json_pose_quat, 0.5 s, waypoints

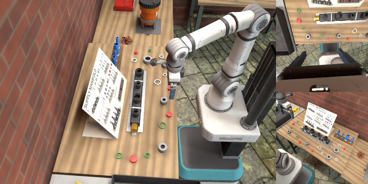R 376 160 349, 0 0 -100, 0 -100 0, 110. Base. Camera 516 941 1276, 1 -63 -78, -100 -2 1
{"arm": {"position": [0.376, 0.160, 0.349], "rotation": [0.000, 1.000, 0.000, 0.000], "gripper": 0.110}, "base": [0.000, 0.000, 0.000]}

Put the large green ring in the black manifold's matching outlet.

{"base": [0.040, 0.000, 0.000]}
